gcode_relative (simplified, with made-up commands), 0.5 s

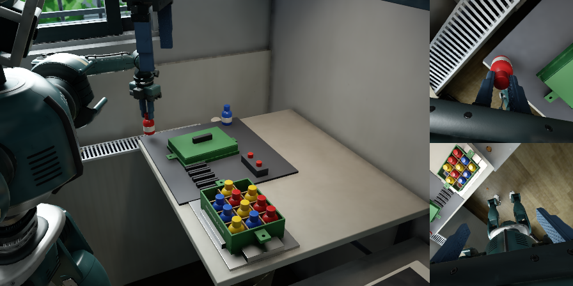R 351 -25 1410, 0 0 -100, 0 -100 0, 110. L 105 633 970, 0 0 -100, 90 -44 0, 23. Base. Camera 529 -637 1597, -12 86 -49, 99 13 -1

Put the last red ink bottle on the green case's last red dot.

T2 G91 G1 X57.2 Y-75.9 Z45.1 A0.0 B0.0 C0.0 S17.7
